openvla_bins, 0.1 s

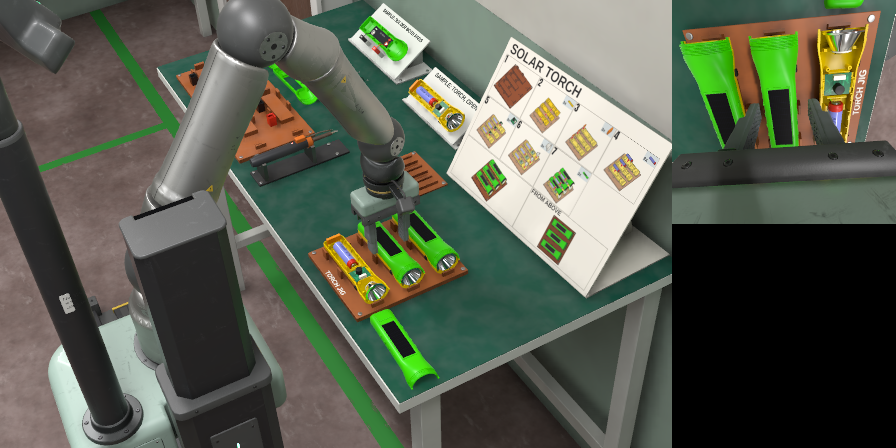R 93 27 1676, 9 75 66, -89 36 -29, 52. Camera 1206, -9 -75 -66

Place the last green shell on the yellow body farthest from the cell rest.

129 139 116 128 128 128 139
